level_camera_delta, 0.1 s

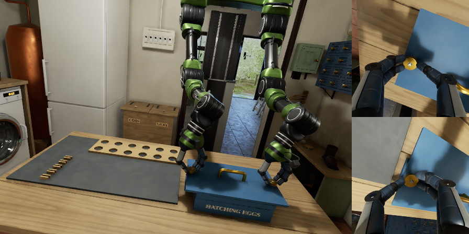R 104 398 623, 14 99 6, 91 -15 39, 22, tips 0 -19 144, 12 19 146, -12 20 146. L 401 398 593, 15 99 2, -98 15 -15, 22, tips 0 21 144, 12 -18 145, -12 -19 145. Base. Camera 501, 4 32 95, 99 -12 0

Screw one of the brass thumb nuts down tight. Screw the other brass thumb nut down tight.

R498499501500578501485t500507498i500494499m500492498 L499499502501578501484t500490497i500505498m500506499 B500500500
